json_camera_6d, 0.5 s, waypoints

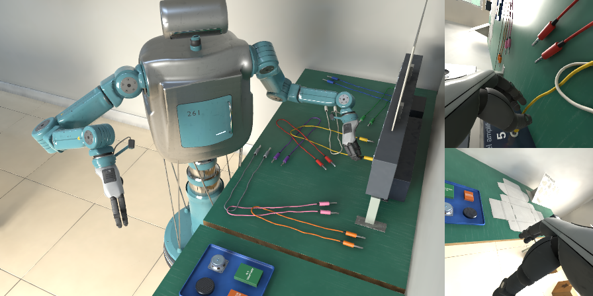R -296 177 1219, 4 79 62, 29 58 -76, 96, tips 15 -12 123, 21 106 124, 4 106 125. L 539 28 1662, 53 78 32, 43 -57 70, 19, tips 15 -30 125, 21 -63 126, 4 -63 125. Base. Camera 1114, -4 -78 -62
{"right": {"position": [-0.296, 0.177, 1.219], "rotation": [0.957, -0.207, 0.202, 0.287, 0.583, -0.761], "gripper": 0.096, "thumb": [0.015, -0.012, 0.123], "index": [0.021, 0.106, 0.124], "middle": [0.004, 0.106, 0.125]}, "left": {"position": [0.539, 0.028, 1.662], "rotation": [-0.730, 0.233, 0.642, 0.430, -0.574, 0.697], "gripper": 0.019, "thumb": [0.015, -0.030, 0.125], "index": [0.021, -0.063, 0.126], "middle": [0.004, -0.063, 0.125]}, "base": [0.000, 0.000, 0.000]}

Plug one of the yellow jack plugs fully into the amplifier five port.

{"right": {"position": [-0.296, 0.177, 1.219], "rotation": [0.957, -0.207, 0.205, 0.289, 0.582, -0.760], "gripper": 0.096, "thumb": [0.015, -0.012, 0.123], "index": [0.021, 0.106, 0.124], "middle": [0.004, 0.106, 0.125]}, "left": {"position": [0.539, 0.028, 1.662], "rotation": [-0.731, 0.231, 0.642, 0.430, -0.574, 0.697], "gripper": 0.000, "thumb": [0.015, -0.042, 0.125], "index": [0.021, -0.052, 0.126], "middle": [0.004, -0.054, 0.125]}, "base": [0.000, 0.000, 0.000]}
